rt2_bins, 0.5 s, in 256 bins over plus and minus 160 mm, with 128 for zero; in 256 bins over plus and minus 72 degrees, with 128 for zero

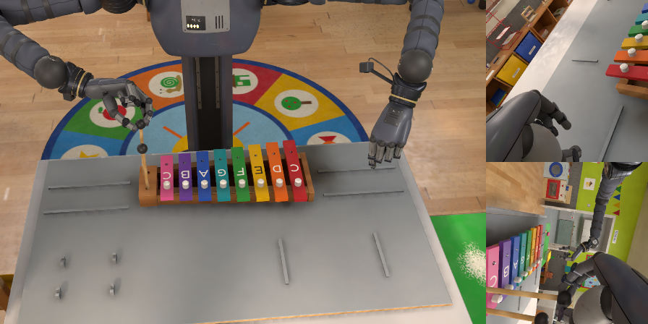R 443 -162 207, 70 51 -50, -51 85 16, 15, tips 13 32 124, 24 62 125, 7 63 125, -10 43 56, -22 42 50. L 521 375 140, 0 0 -100, -84 55 0, 14, tips 15 -27 124, 15 -68 126, 6 -43 74, -10 -40 66, -22 -39 59. Camera 1476 -10 1104, -70 6 -71, 7 100 1

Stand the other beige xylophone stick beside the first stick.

0 128 128 126 128 128 128 255 130 132 127 128 127 128 127 126 128 128 128 128 128 128 128 128 128 128 128 128 128 218 128 128 128 128 128 128 128 128 128 128 128 128 128 128 128
